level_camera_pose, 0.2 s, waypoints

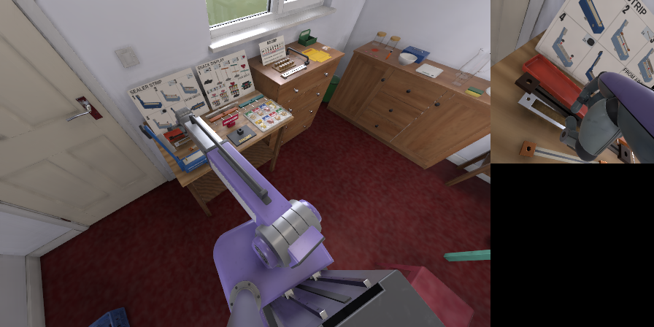R -363 725 690, 0 100 -2, -57 1 82, 0, tips 18 36 105, 19 58 104, 7 32 70, -8 29 64, -17 31 56. Base. Camera 831, 0 84 55, 100 0 0
R409681422500600498443501582000t500500500i500500500m500500500r500500500l500500500 B500500500

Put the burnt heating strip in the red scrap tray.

R401681432498600499445500584000t500507495i501493496m500500501r500500499l500500501
